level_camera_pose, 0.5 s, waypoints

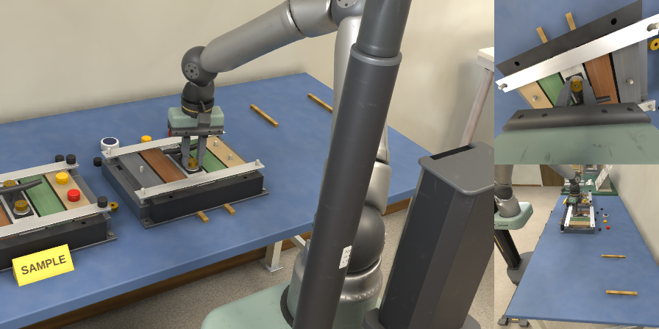R -37 734 1197, 0 100 0, -95 0 -30, 21. Base. Camera 1592, 6 52 85, 99 -11 0
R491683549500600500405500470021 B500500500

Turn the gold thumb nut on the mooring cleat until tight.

R491683549499600500426499568009 B500499500
